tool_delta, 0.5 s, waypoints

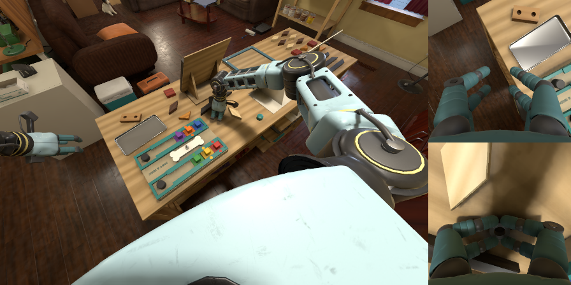R 27 613 501, -1 100 0, -30 0 -95, 2, tips 19 -9 108, 19 9 108, -19 9 108, -19 -9 108. L -494 439 225, -7 90 42, 99 0 17, 32, tips 19 24 131, 19 -23 131, -19 -24 131, -19 24 131. Base. Camera 605, 0 88 48, 100 0 0

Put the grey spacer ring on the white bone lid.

R496513464500500500498t500502499i500496498m500495497r500505497 L500500500500500500501t500500500i500500500m500499500r500501500 B500500500
